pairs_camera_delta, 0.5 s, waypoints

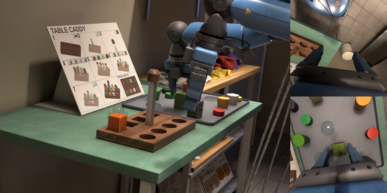R 128 -15 1672, 10 86 51, 86 18 -47, 56. L 107 8 1092, -25 94 25, -20 20 -96, 94. Base. Camera 422, 8 -97 -23

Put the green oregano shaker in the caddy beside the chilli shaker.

R: position x=+0 y=+0 z=+0 rotation rx=+0.0 ry=-0.5 rz=-0.2 grip=-18 | L: position x=+0 y=+0 z=+0 | base forward=+0 left=+0 turn_left=+0.0
